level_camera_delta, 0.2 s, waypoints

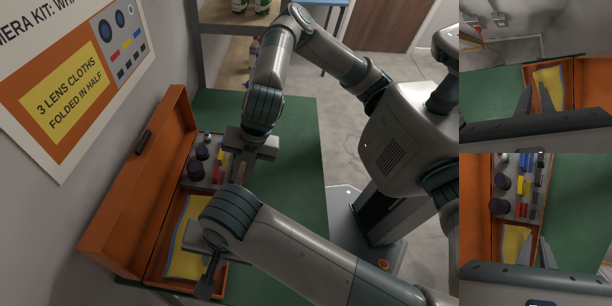R 19 558 385, -16 99 0, 97 16 -16, 19. L -47 560 160, -17 98 5, -97 -17 16, 18. Base. Camera 1503, -1 76 65, 100 2 0

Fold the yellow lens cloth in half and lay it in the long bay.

R548497527501501496500 L500500500 B500500500
